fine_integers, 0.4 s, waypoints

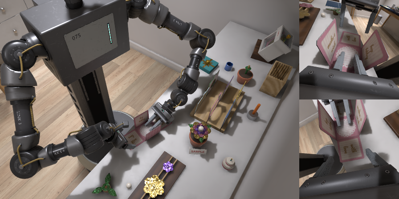R 376 -67 839, 5 53 -85, 100 -10 0, 100. L 393 65 816, -8 -87 -49, -100 9 0, 28. Camera 823 -320 1806, -45 40 -80, 67 74 0
37632,-6727,83859,-20042,-18204,-5772,9956,39262,6480,81574,14874,-16373,8744,2807

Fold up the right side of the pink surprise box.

38036,-6880,81435,-20044,-18201,-5765,9556,39229,6567,81078,14998,-16443,8619,2808
